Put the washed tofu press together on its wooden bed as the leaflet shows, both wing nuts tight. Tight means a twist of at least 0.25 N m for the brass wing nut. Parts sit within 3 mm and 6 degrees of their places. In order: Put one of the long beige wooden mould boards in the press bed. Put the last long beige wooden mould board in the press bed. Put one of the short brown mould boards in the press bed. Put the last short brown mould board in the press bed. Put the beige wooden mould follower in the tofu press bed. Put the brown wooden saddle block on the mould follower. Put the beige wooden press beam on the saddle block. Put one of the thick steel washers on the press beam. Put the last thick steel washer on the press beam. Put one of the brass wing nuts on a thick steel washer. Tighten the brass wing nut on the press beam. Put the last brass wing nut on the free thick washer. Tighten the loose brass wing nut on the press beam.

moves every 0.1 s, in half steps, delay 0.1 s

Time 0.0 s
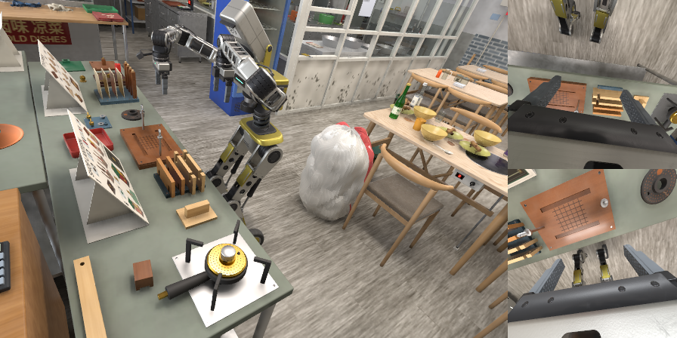C535 R414633575500600500452500588110e419588646 L484620550500600500548500412110e520579489

hold
B500500494
B500500480
R499500502 B500500462
B500500448
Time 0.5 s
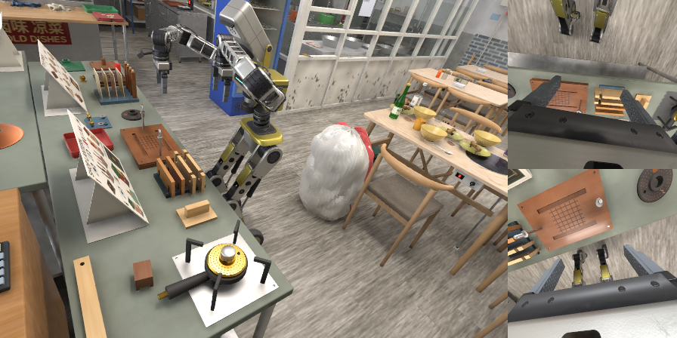C535 R413633581500600500458500591110e422588652 L481620553500600500542500409110e513579490

R498500504 L499500502 B500500441
L499500502 B500500442
B500500451
R501500498 B500500466
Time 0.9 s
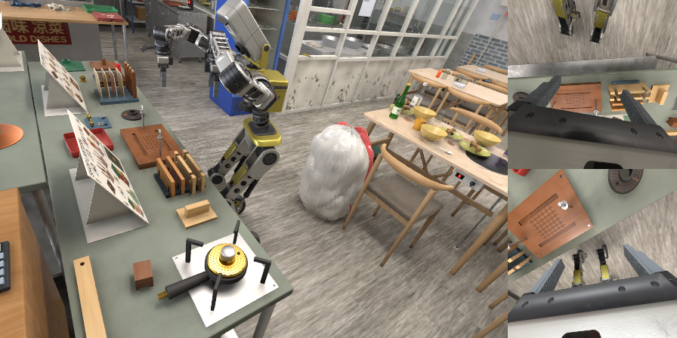C535 R410633601500600500474500596110e431588670 L473620562500600500526500404110e493579494

L501500498 B500500485
R502500496
hold
hold
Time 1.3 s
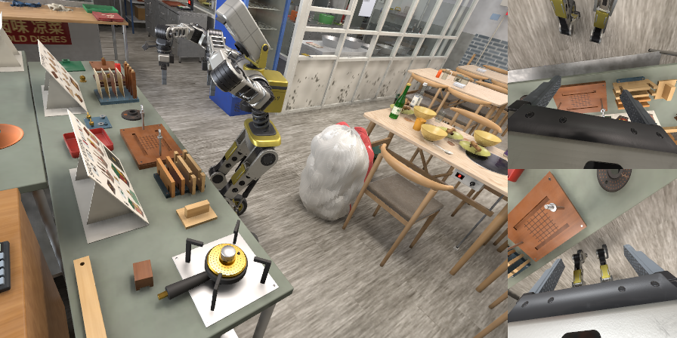C535 R410633604500600500476500597110e433588672 L471620563500600500524500403110e491579495

L500500500
hold
hold
R506500522500504500500 L495512481500484500460
R513500550500510500500 L493528457500464500460
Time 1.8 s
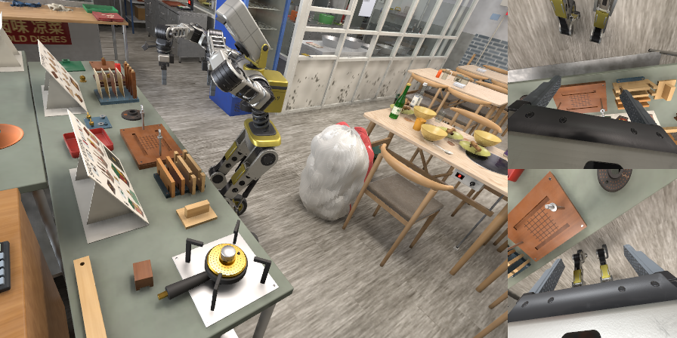C535 R410633606500600500477500597110e433588674 L471621561500600500529500404108e492580493

R520500574500514500500 L489542432500446500460
R524500594500516500500 L484552412500430500460
R528500606500520500500 L482560402500422500460e573552449
R529498609500520500500 L483562401498420499500
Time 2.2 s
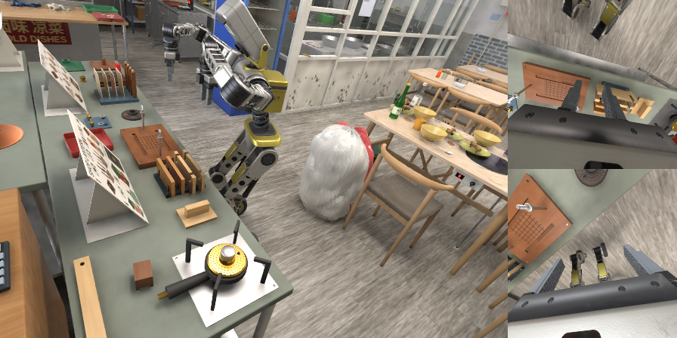C535 R415633622500600500487500599110e437589687 L468631546500600501565500424028e500588485

R529500609501520498500 L483562399497418501500
R527500608501520498500e563522585 L482564396499418502500
R528500604501520498500 L481562395499418502500
R527500597501518498500 L480562397498418499500
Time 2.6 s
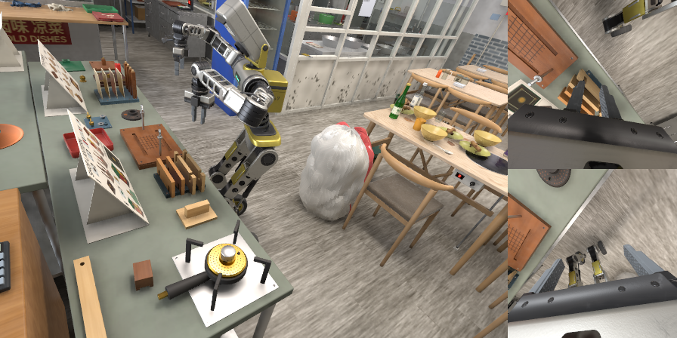C535 R422633648500600499505501600110e453596712 L464646521500600501599500484028e519603476

R520500579503514499500 L479564399498418499500
R513500554503510499500 L481564400497420501500
R506500527 L483562409497428501500
R500500509500502500500 L487558426499442502500
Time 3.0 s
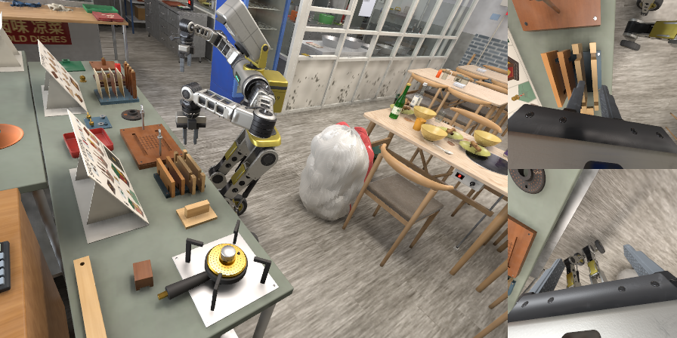C535 R425633661500600500512500599110e462601719 L460660500501600500591499541028e527609475

L490556454499464502500
L494548478497484501500
L499530493
L498512499e502494501
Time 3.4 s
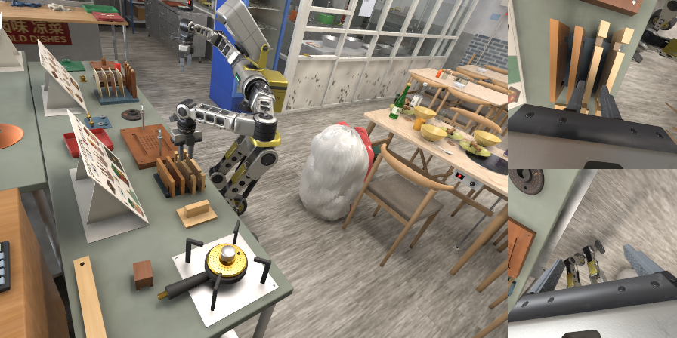C535 R425633661500600500513500599110e462601719 L459670494500600500582500557028e528611475

hold
L499500502500500500500
hold
L500500500
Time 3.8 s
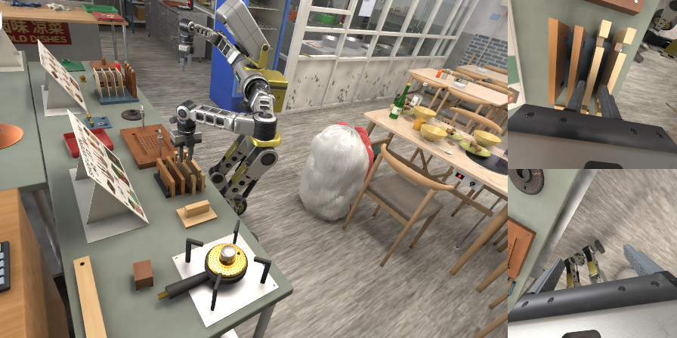C535 R425633661500600500513500599110e462601719 L459671494500600500582500557028e528611475

L500502500
L497522503
L494542504502502501500
L495550502
L497546501
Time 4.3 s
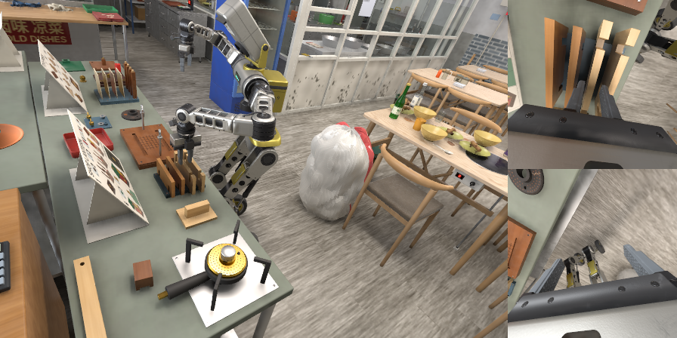C535 R425633661500600500513500599110e462601719 L458677494500600500583500556028e526612475

L500530500
L500514500
hold
L500502500
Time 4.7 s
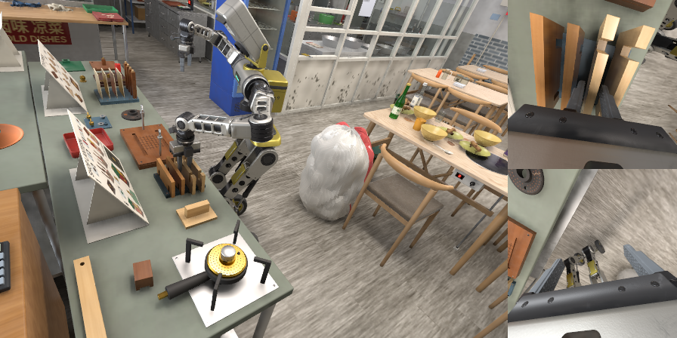C535 R425633661500600500513500599110e462601719 L458683494500600500583500556028e525612475

L500500500500500500472
L500500500
hold
hold
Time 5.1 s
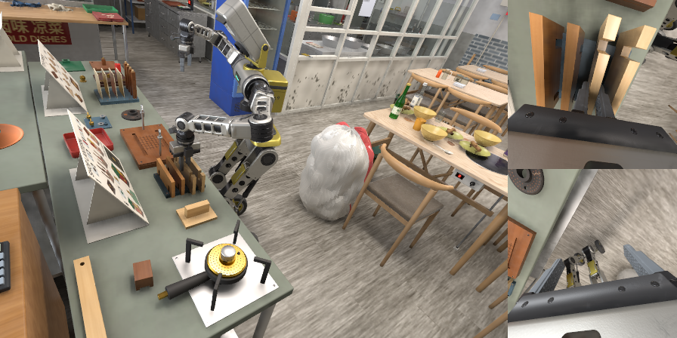C535 R425633661500600500513500599110e462601719 L458683494500600500583500556014e525612475

hold
hold
L500470500
L498436499
L496404498
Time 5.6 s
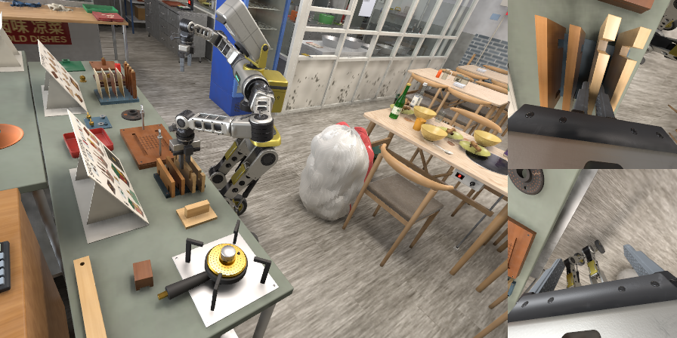C535 R425633661500600500513500599110e462601719 L458676494500600500583500556014e527612475

L485388495
L451398487e456462505
R500500500 L417424479499500502500e423460510
L390462476e405468517
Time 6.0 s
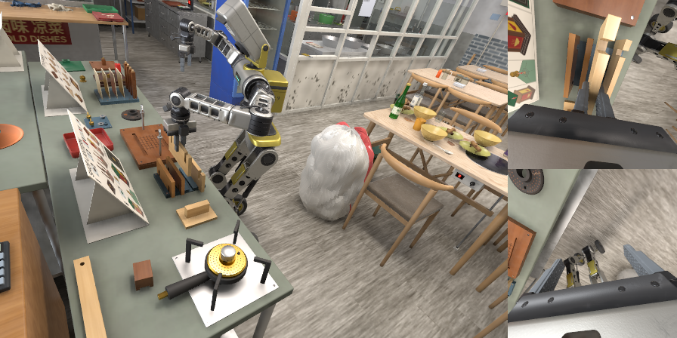C535 R425633661500600500513500599110e462601719 L447655491499600500583500556014e518605476

L379496482498500504500e395478526
L377514507498500505500e395486535
L383520538499500506500
L400522569499500506500
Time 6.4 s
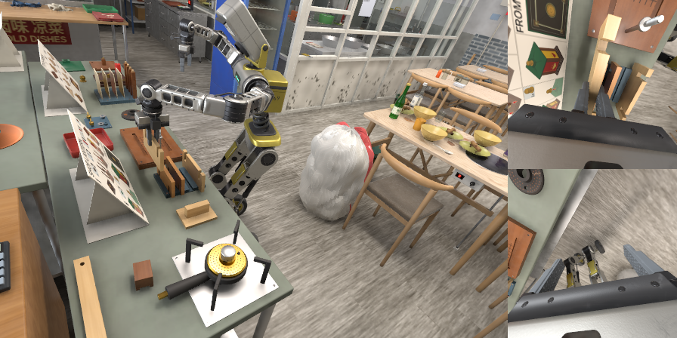C535 R425633661500600500513500599110e462601719 L422656493497600500583502556014e495602483

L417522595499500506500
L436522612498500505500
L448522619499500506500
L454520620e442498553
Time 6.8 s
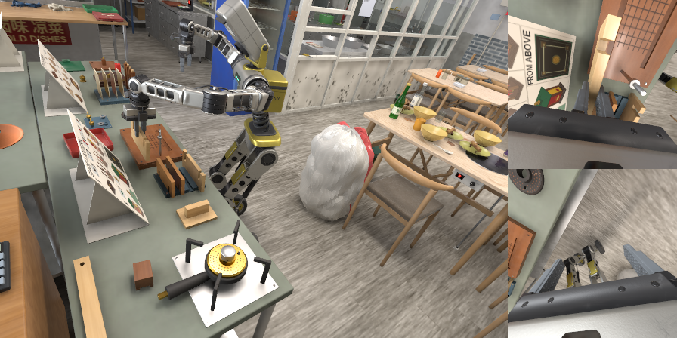C535 R425633661500600500513500599110e462601719 L407661516493600499583506556014e479603494

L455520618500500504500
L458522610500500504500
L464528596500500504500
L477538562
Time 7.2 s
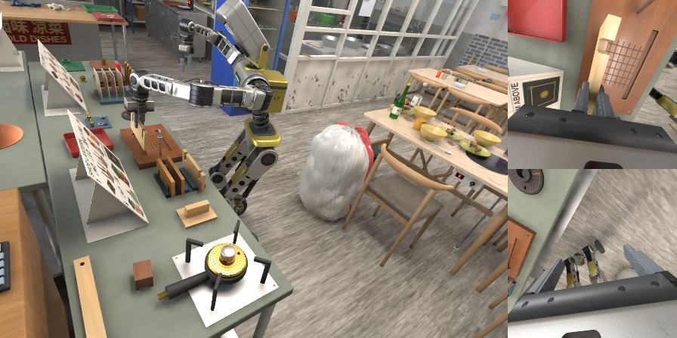C535 R425633661500600500513500599110e462601719 L398666540491600500582508556014e467604507

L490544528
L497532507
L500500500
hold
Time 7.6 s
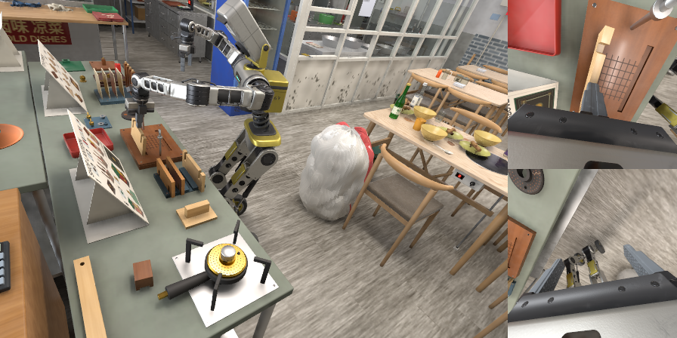C535 R425633661500600500513500599110e462601719 L396669544490599499582509556000e464606510

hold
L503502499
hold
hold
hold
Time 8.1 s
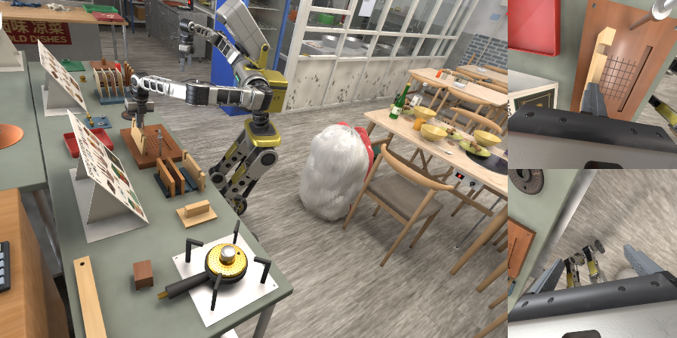C535 R425633661500600500513500599110e462601719 L396669544490599500582509556000e465606510

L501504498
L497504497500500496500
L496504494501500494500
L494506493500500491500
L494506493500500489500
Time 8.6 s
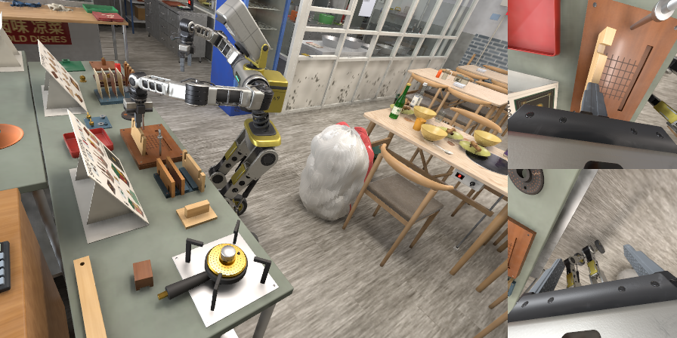C535 R425633661500600500513500599110e462601719 L395669543493600500583506556000e464606511

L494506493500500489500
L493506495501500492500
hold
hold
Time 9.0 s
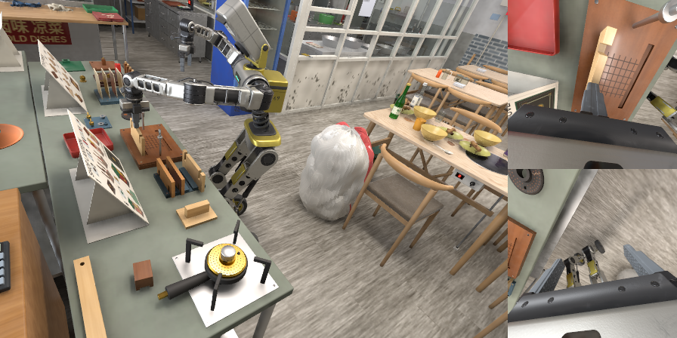C535 R425633661500600500513500599110e462601719 L394669542499600500583501556000e461607516

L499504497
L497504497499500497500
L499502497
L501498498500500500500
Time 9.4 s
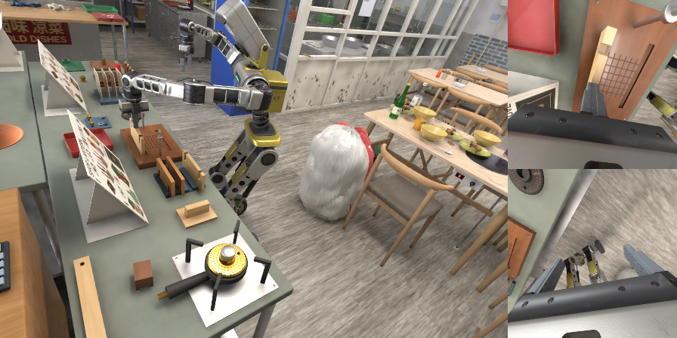C535 R425633661500600500513500599110e462601719 L393669542500600500583500556000e461608517

L501494498
L501492498500502500530
L500494500500504500500
hold
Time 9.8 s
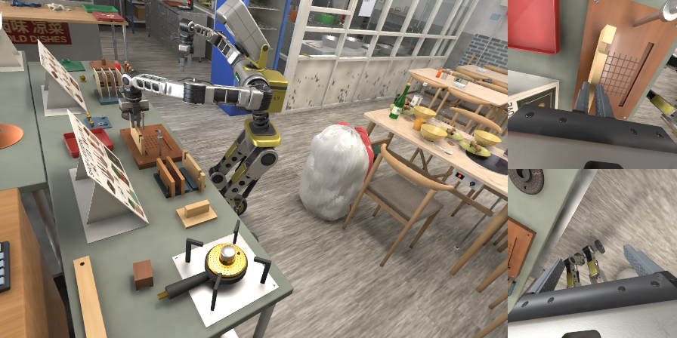C535 R425633661500600500513500599110e462601719 L394668542500600500584500555030e461607516

hold
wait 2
L503514499
L503530497500502500500
L503536497
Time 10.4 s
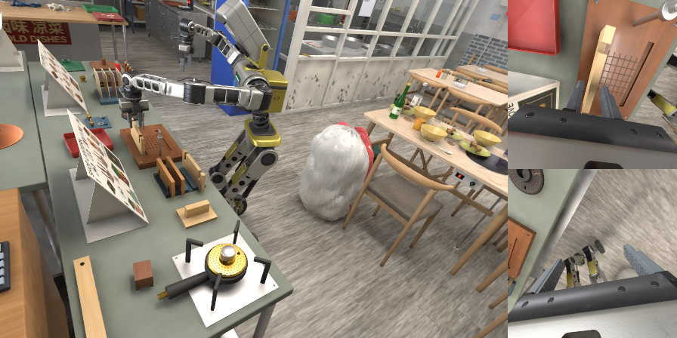C535 R425633661500600500513500599110e462601719 L394670541500600500584500555030e461608516

L503530497500502500500
L503520499
L501512498
hold
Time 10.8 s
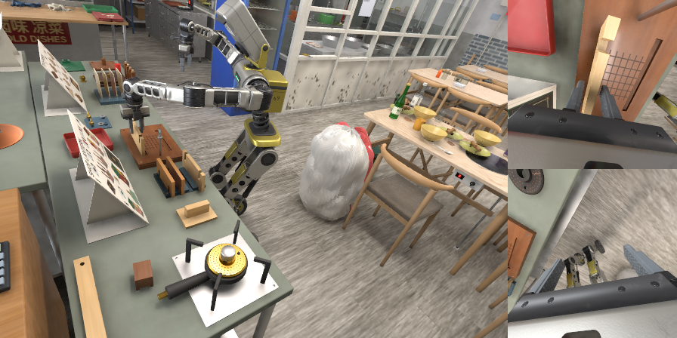C535 R425633661500600500513500599110e462601719 L394676541500600500585500553030e461611515

hold
L500500500500500500470
hold
hold
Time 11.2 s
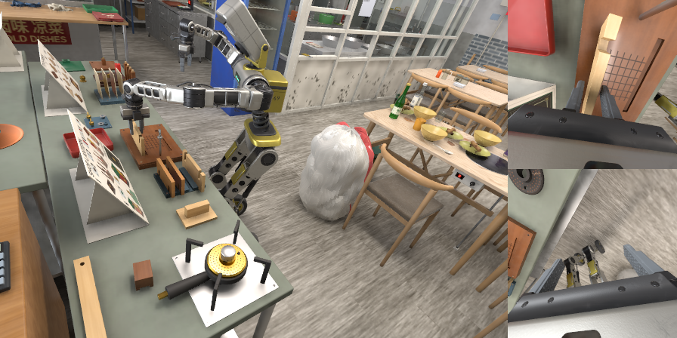C535 R425633661500600500513500599110e462601719 L394676541500600500585500553013e461611515

hold
hold
hold
L504488506499498506500
L509478510500496511500
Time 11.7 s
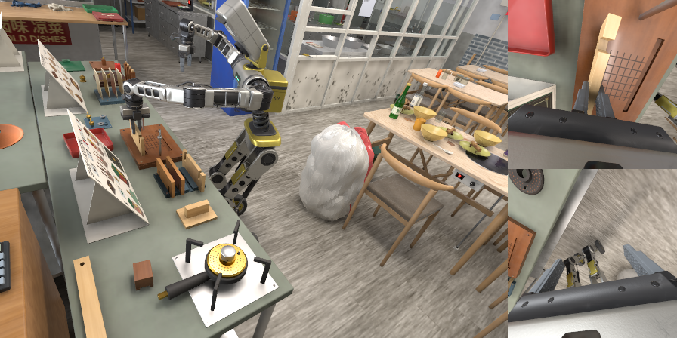C535 R425633661500600500513500599110e462601719 L395676541498600500584502554014e462610514

L509478510499496513500
L507486510499496513500
L504494506
L501498503501500503500
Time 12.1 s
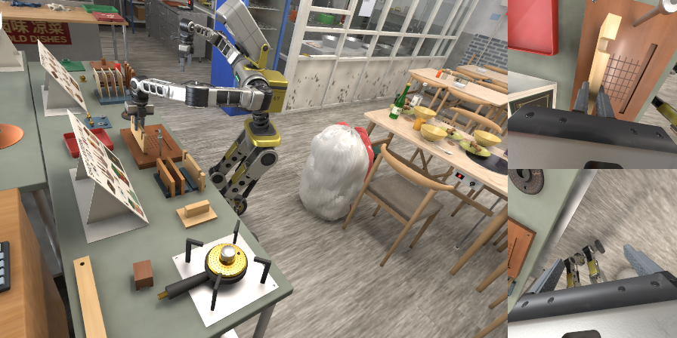C535 R425633661500600500513500599110e462601719 L396672543490599499582509556014e465607510

hold
hold
hold
L500510500
L502518501
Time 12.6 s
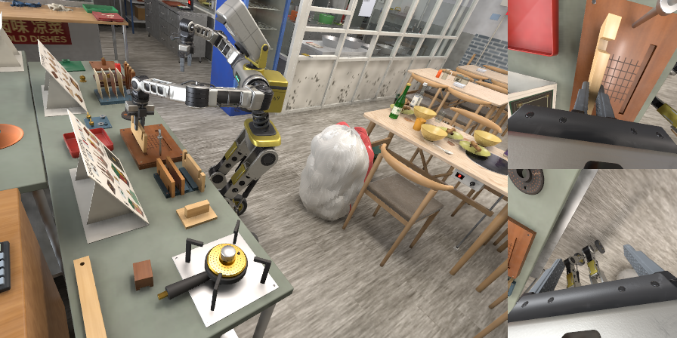C535 R425633661500600500513500599110e462601719 L396672543489599500582509556014e465608509

L502516501
L504510502503500499500
L504506502503500497500
L504506500505500493500
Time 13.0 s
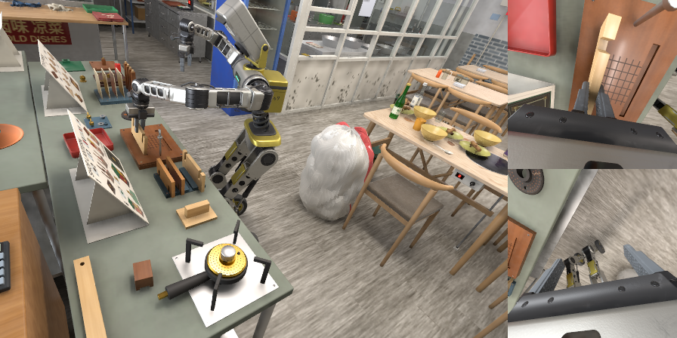C535 R425633661500600500513500599110e462601719 L397675543490599500583509556014e464609510

L502508495508500491500
L500510489509498489500
L499506493
L499504497498500495500
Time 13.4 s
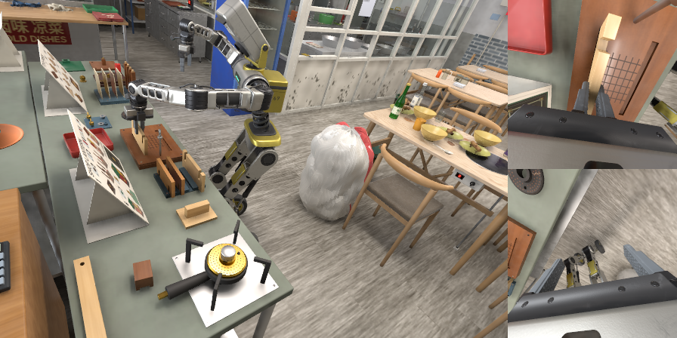C535 R425633661500600500513500599110e462601719 L397677542496600505583500556014e464611511

L500504500495500496500
L499504502495500498500
L499504502495500498500
L499504502
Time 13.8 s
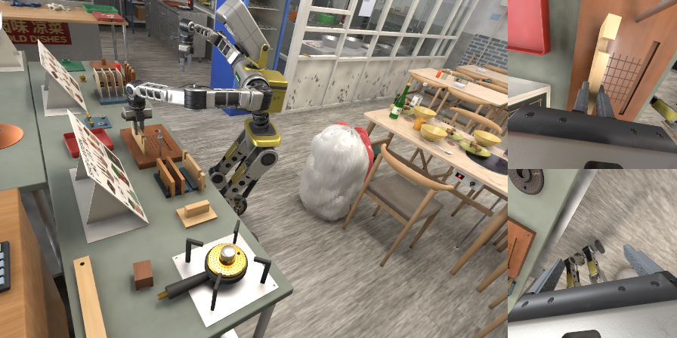C535 R425633661500600500513500599110e462601719 L396678542498600502583500556014e463611512

L499502502499500497500
hold
L500500500500500500500
hold
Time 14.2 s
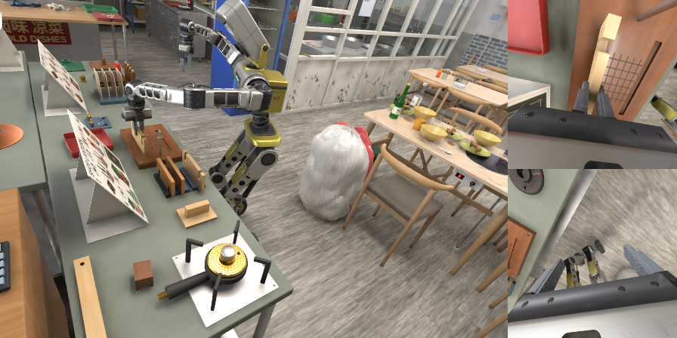C535 R425633661500600500513500599110e462601719 L396678543500600501583500556014e462611514

L500500500500500500519
hold
hold
hold
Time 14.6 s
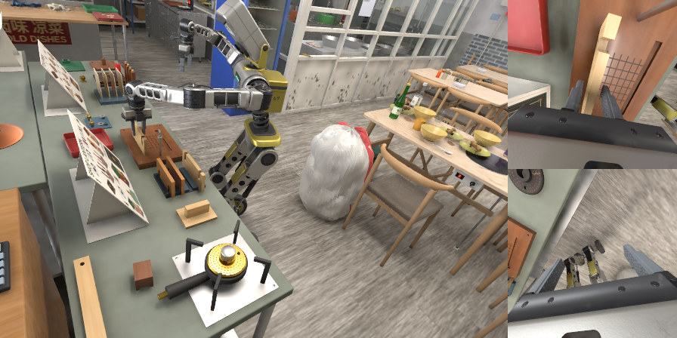C535 R425633661500600500513500599110e462601719 L396678543500600501583500556033e462611514

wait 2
L500474500
L503444499
L509414495
L521400487500500500496
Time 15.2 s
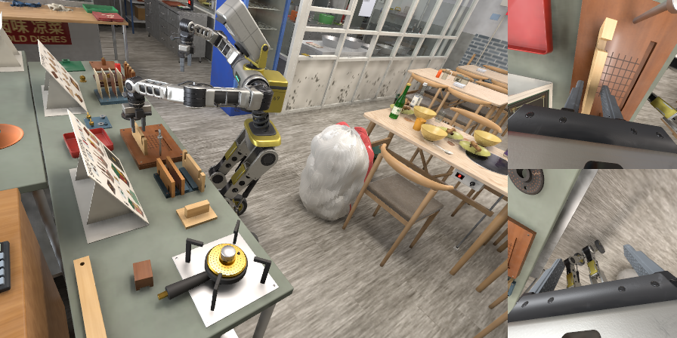C535 R425633661500600500513500599110e462601719 L397670542500600501583500556033e463606513

L548410471
L574434456
L590462444e577468420
L599484439e586484420
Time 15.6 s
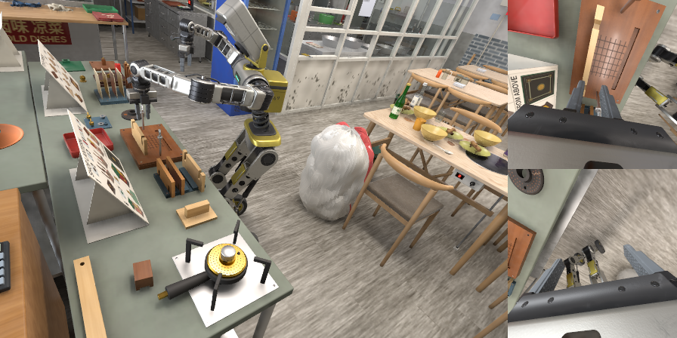C535 R425633661500600500513500599110e462601719 L409653535499600500583501556029e475597499

L604496437
L604502437
L604504437
L604504437499500497500
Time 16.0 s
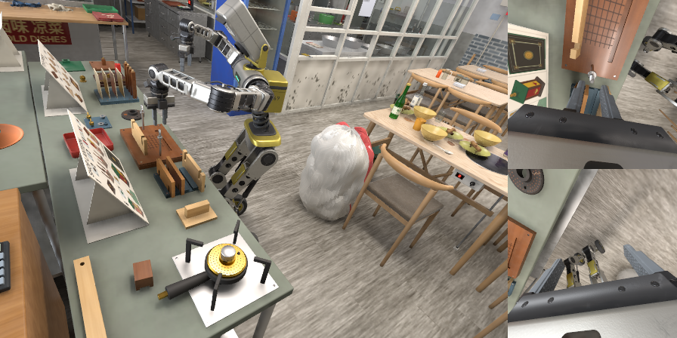C535 R425633661500600500513500599110e462601719 L431651521499600501583501556029e497599483

L604504437
L604508439
L598520441
L587534446
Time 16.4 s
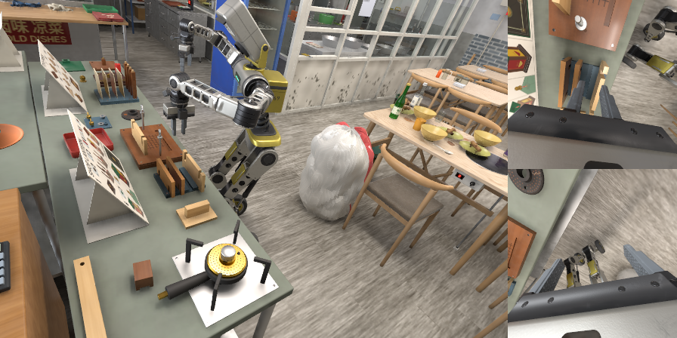C535 R425633661500600500513500599110e462601719 L453652508499600500583501556029e521606475

L565554461
L544566474
L522564486
L507554494
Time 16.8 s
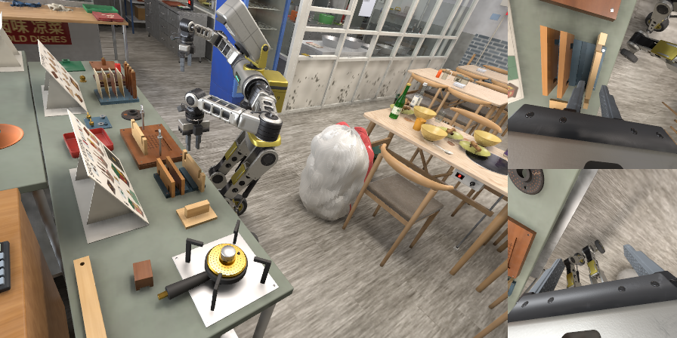C535 R425633661500600500513500599110e462601719 L465663500500600500583500556029e533611475

L500534500
L500514500
hold
hold
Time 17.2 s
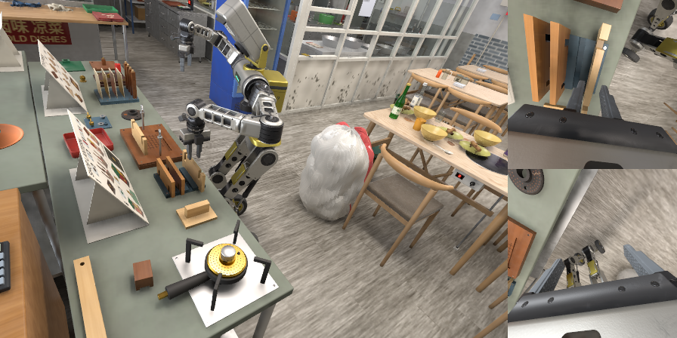C535 R425633661500600500513500599110e462601719 L466671500500600500583500556029e534613475

hold
L500522500
L500544500
L500552500
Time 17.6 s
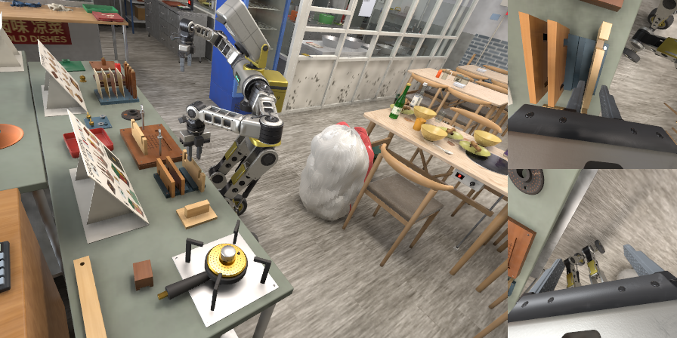C535 R425633661500600500513500599110e462601719 L466674500500600500583500556029e534613475

L500546500
L500530500
L498514499
hold
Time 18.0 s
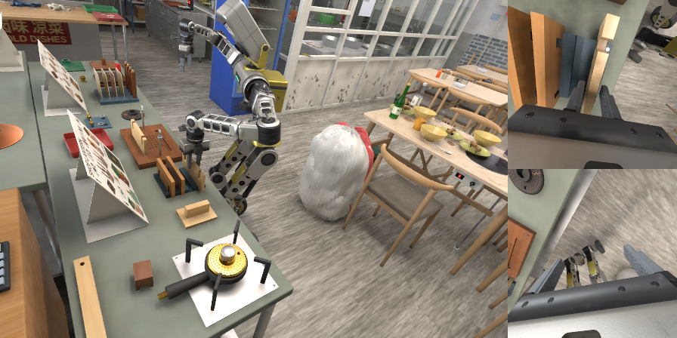C535 R425633661500600500513500599110e462601719 L466682500500600500583500556029e532614475

hold
L500500500500500500471
hold
hold
